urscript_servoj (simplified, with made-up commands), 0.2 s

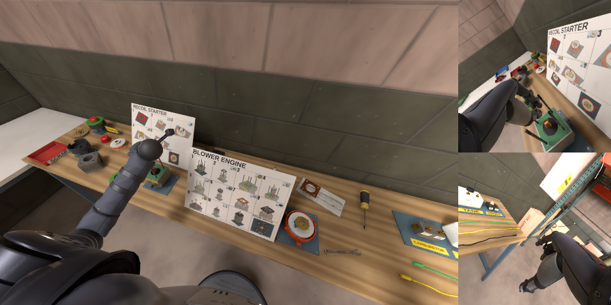R joints -23 20 96 100 45 -67 -22, 69 -768 1056, 17 -29 -94, 47 -81 34, 62, tips 15 -6 124, 15 99 125, 6 44 74, -10 40 66, -22 40 59. L joints 5 38 1 115 -10 -100 77, 471 495 1043, 19 20 -96, -25 -94 -24, 3, tips 15 -36 125, 23 -51 125, 7 -59 126, -10 -41 61, -21 -40 55. Torso joints 844. Base. Camera 127 22 1556, 66 19 -72, 27 -96 0
right: servoj([-0.3955, 0.3480, 1.6751, 1.7451, 0.7879, -1.1682, -0.3895])
right: rq_move(90)
right: set_thumb([0.015, -0.006, 0.124])
right: set_index([0.015, 0.099, 0.125])
right: set_middle([0.006, 0.044, 0.074])
right: set_ring([-0.010, 0.040, 0.066])
right: set_little([-0.022, 0.040, 0.059])
left: servoj([0.0849, 0.6671, 0.0113, 2.0043, -0.1715, -1.7441, 1.3352])
left: rq_move(246)
left: set_thumb([0.015, -0.036, 0.125])
left: set_index([0.023, -0.051, 0.125])
left: set_middle([0.007, -0.059, 0.126])
left: set_ring([-0.010, -0.041, 0.061])
left: set_little([-0.021, -0.040, 0.055])
set_torso([0.844])
set_base([0.000, 0.000, 0.0000])

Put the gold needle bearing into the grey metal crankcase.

right: servoj([-0.3948, 0.3471, 1.6740, 1.7445, 0.7872, -1.1664, -0.3904])
right: rq_move(91)
right: set_thumb([0.014, -0.005, 0.124])
left: servoj([0.0395, 0.6414, -0.0040, 1.9633, -0.2089, -1.6700, 1.3801])
left: rq_move(255)
left: set_thumb([0.014, -0.041, 0.124])
left: set_middle([0.006, -0.054, 0.123])
left: set_ring([-0.010, -0.041, 0.062])
left: set_little([-0.021, -0.040, 0.054])
